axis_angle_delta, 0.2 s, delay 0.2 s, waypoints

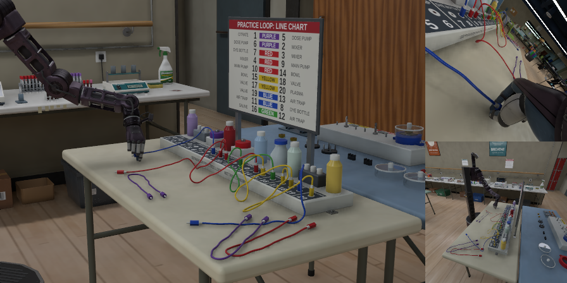R 187 -610 12, -2 3 -100, -81 -58 0, 0, tips 10 33 103, 14 41 104, 6 36 56, -8 33 51, -18 33 46. Base. Camera -1643 -1391 526, 94 26 -22, 27 -96 0

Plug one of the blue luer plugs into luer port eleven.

position: 0.0 0.1 0.1; rotation: -0.02 0.56 0.83 0.1; thumb: 0.0 -0.6 0.0; index: -0.2 0.8 0.1; middle: 0.0 0.0 0.1; ring: 0.0 0.0 0.0; little: 0.0 0.0 0.1
base: 0.0 0.0 0.0
